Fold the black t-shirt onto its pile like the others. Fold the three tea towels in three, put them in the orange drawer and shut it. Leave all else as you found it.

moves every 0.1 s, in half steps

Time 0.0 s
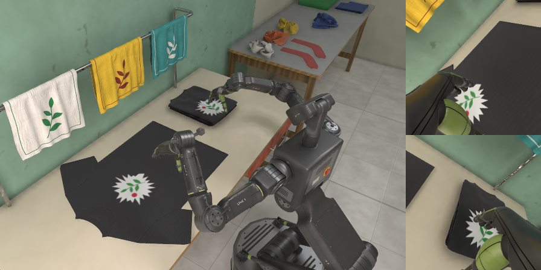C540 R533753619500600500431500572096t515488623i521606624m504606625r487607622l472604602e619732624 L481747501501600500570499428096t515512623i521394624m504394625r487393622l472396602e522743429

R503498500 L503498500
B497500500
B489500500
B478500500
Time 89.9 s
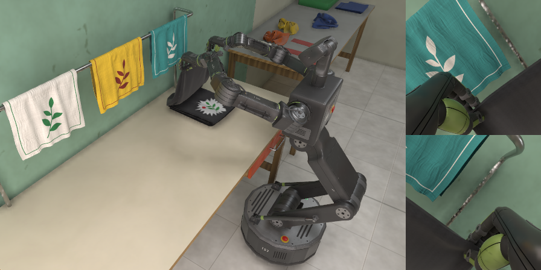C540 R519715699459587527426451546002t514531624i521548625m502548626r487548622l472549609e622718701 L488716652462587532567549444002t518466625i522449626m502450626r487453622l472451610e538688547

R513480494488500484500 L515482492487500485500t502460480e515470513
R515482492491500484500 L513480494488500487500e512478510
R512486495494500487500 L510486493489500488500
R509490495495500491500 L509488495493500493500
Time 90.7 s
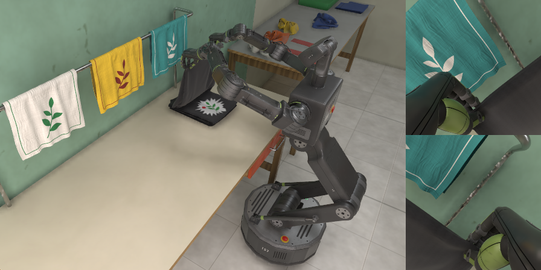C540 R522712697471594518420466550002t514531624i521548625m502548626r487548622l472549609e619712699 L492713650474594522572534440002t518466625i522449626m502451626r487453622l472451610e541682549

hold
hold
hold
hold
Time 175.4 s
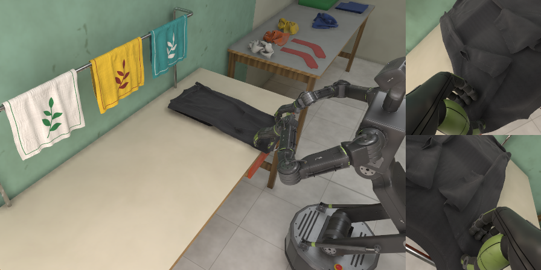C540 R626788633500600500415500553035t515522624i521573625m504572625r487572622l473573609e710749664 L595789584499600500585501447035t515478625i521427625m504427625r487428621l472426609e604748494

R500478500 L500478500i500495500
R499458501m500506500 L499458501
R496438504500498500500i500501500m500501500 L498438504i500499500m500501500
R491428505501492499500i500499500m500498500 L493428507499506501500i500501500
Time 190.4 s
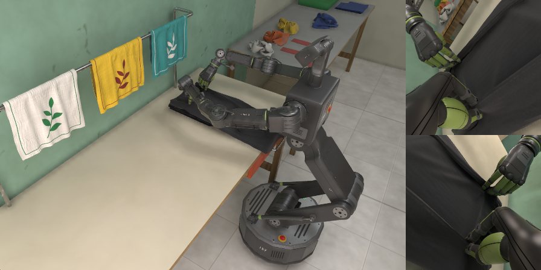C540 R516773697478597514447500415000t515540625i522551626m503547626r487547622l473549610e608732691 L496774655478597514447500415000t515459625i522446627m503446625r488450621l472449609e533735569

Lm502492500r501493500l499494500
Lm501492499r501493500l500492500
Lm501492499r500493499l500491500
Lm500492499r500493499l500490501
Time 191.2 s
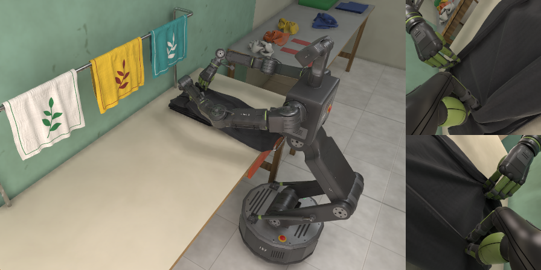C540 R516773697478597514447500415000t515540625i522551626m503547626r487547622l473549610e608732691 L496774655478597514447500415000t508437615i520458623m504423626r487428622l472426609e533735569

hold
Ri496477489m501508501r501507500l500506500
hold
Rm501508501r501507500l500506500
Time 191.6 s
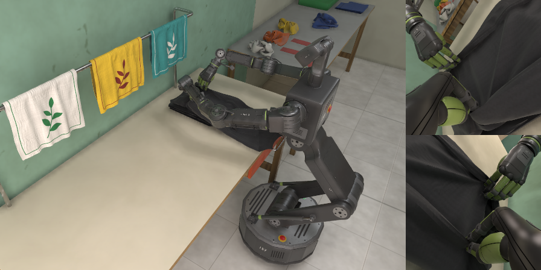C540 R516773697478597514447500415000t512545623i522552626m503556627r488553622l473554610e608732691 L496774655478597514447500415000t508435614i520460622m504422626r487425622l472424609e533735569

Rm501508499r501507500l500507500
Rm501508500r500507499l500508500
Rm501508499r500507499l501509500
Rm500507498r500508500l501510500
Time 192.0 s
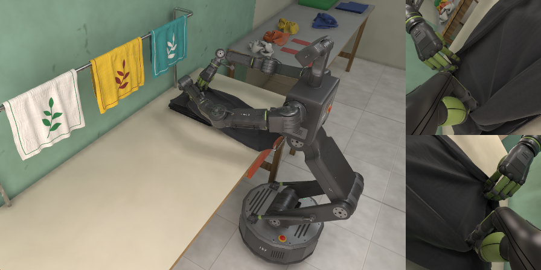C540 R516773697478597514447500415000t508556618i521545624m504571628r488561621l473564610e608732691 L496774655478597514447500415000t508435614i520460621m504422626r487425622l472424609e533735569

Rm500505498r500510500l500510500
Rm500501498r499510501l499510500
Rr499509500l499508500
hold
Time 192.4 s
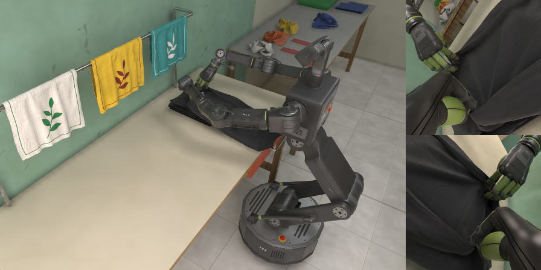C540 R516773697478597514447500415000t510565613i520540622m504574626r488573621l473575610e608732691 L496774655478597514447500415000t508435613i520460621m504422626r487425622l472424609e533735569

hold
hold
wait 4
R503500494 L504498499e499492501
R505500490 L506500500
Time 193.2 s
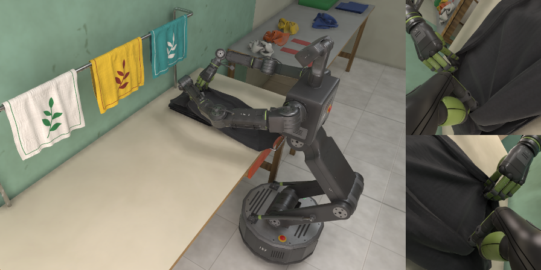C540 R516773696478597513447500415000t510566613i520540622m504574626r487574621l473576610e608732691 L496774655478597514447500415000t508435613i520461621m504422626r487425622l472424609e533734568

R503502486 L507502502
R504504483 L513506502
R504506480 L513506502
R504506483 L511504501
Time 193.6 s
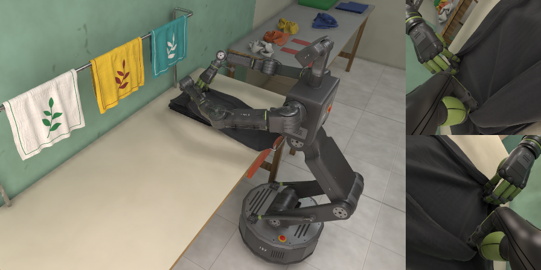C540 R516775693478597514447500415000t510566613i520540622m504574626r487574621l473576610e609734692 L498776656478597514447500415000t509434613i520461621m504422626r487425622l472424609e533735568

R503504486 L508502500
R505502490e500496503 L506502500
R503498494e497494500 L506500500
hold
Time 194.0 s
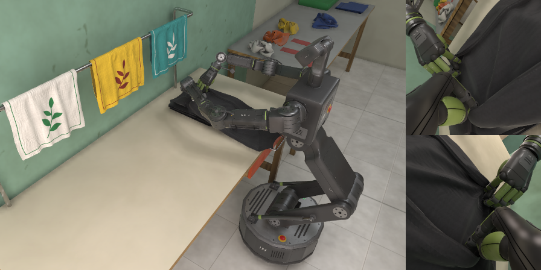C540 R516775691478597514447500415000t510566613i520540622m504574626r487574621l473576610e610734693 L499776656478597514447500415000t509433613i520461621m504422626r487425622l472424609e533736567

hold
hold
Rt508500500i499497498m500488500r500488500l500487500 Lt509502501i500500499m500517499r500512500l500510500
Rt502464511i502523505m500499500r500499500l500499500 Lt506545512i501469504m500507499r500501500l501500500
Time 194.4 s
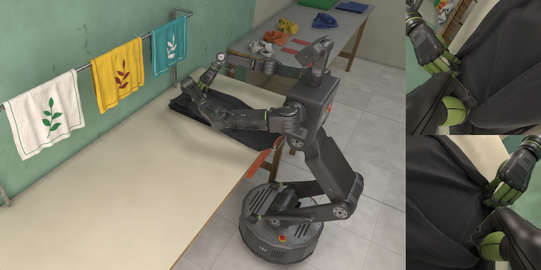C540 R516775691478597513447500415000t509563614i519541622m504569626r487569622l472570610e610735693 L499776656478597514447500415000t509436614i520461620m504426627r487430622l472429609e533736567

Rt501458510i503532506m500503500r500503500l500503499 Lt508560510i501452501r500498500l501497500
Rt503462509i502531505m500506499 Lt510555508i501452501r501493499
Rt504475503 Lt510532501i499475499m500497500
Rt503489501i500508499 Lt500501500i500502502m500496500r500499500
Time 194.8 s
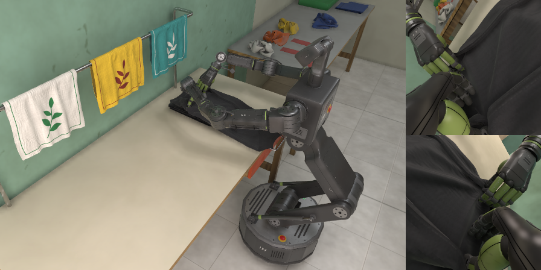C540 R516775691478597513447500415036t513522624i521571626m504574625r487575621l472577609e610735693 L499776656478597514447500415056t520492623i521415622m504428625r488425621l473423609e533736567

Lt496491501i500510503
Rt501498500 Lt496489501i501509502m500498500
Rt501500500i499500499 Li500505501
Lt499497500
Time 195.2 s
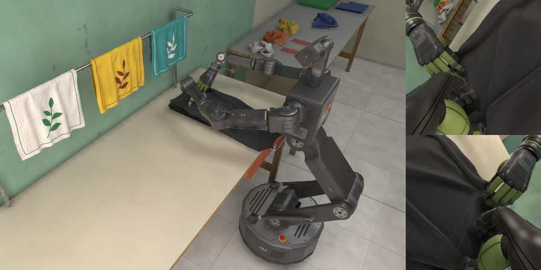C540 R516775691478597513447500415041t514519624i521574626m504574625r487575621l472577609e610735693 L499776656478597514447500415041t516482625i521425625m504426625r487425622l473423609e533736567

hold
Rt501500501
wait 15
R500494494 L506494503
R499488490 L508488506
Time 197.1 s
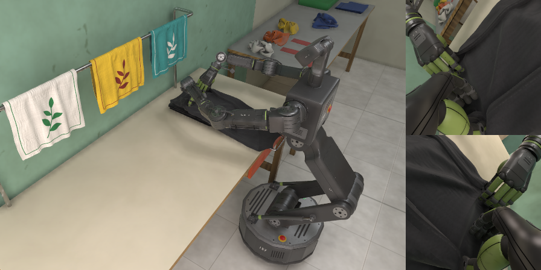C540 R516775691478597513447500415040t515519625i521574625m504574625r487575621l472577609e610734693 L499776657478597514447500415041t515481624i521426626m504426625r487425622l473423609e533735567

R499480487 L511480506
R501476489 L511476506
R502472490 L510470502
R506470495 L509468498
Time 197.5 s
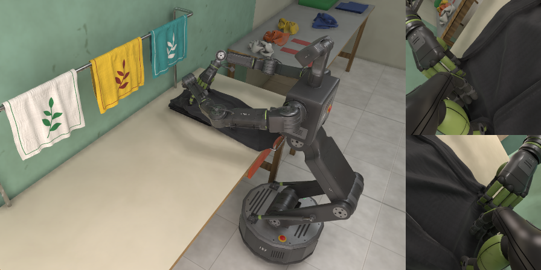C540 R515771688478597513447500415040t515519625i521574625m504574625r487575621l472577609e609733693 L501772658478597514447500415041t515481624i521426626m504426625r487425622l473423609e533734568

R509468498 L506468495
R509468498 L506470495
R510470496 L507470493
R510472496 L507470493
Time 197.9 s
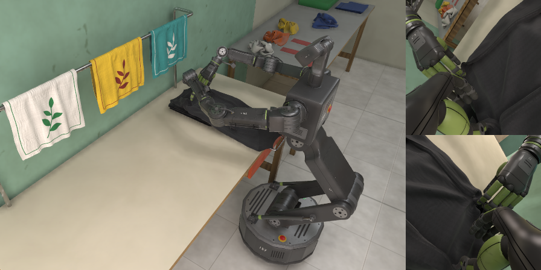C540 R517764688478597514447500415040t515519625i521574625m504574625r487575621l472577609e610731694 L502765657478597514447500415041t515481624i521426626m504426625r487425622l473423609e532731567

R507476499 L505476493
R507480499 L503484494
L503490497
hold
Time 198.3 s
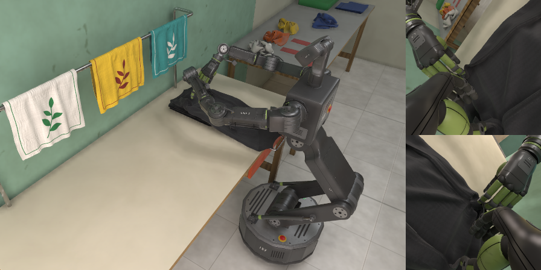C540 R518761688478597514447500415040t515519625i521574625m504574625r487575621l472577609e611729695 L502762656478597514447500415041t515481624i521426626m504426625r487425622l473423609e531730566

R501498499
hold
R506496497 L504498496
R519494494501500501500 L512496489
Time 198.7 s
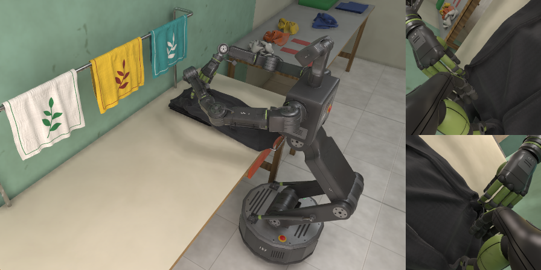C540 R518761688478597513447500415040t515519625i521574625m504574625r487575621l472577609e611729695 L503762656478597514447500415041t515481624i521426626m504426625r487425622l473423609e531730566

R533492489503500503500 L519492480501500504500
R552488483504500504500e551510541 L528486469503500506500
R569484478503500506500 L536484459503500506500
R576484474503500506500 L539484456505500506500
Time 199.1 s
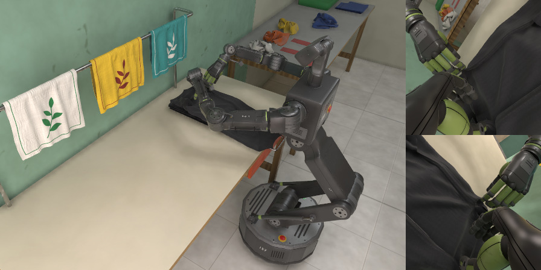C540 R528759685475596516447500415040t515519625i521574625m504574625r487575621l472577609e622732704 L508760650475596515447500415041t515481624i521426626m504426625r487425622l473423609e530731556

R572484475503500506500 L537484458505500506500e496500442
R558486480504500504500 L530486465
R542490486503500503500 L521490475501500501500
R522496494 L510496488
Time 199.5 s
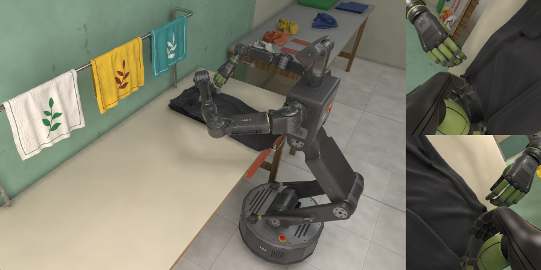C540 R541756680471594519447500416040t515519625i521574625m504574625r487575621l472577609e634734710 L514757643472594518447500415041t515481624i521426626m504426625r487425622l473423609e529731545

R506498497 L504498496
hold
R501496499 L501498499
hold
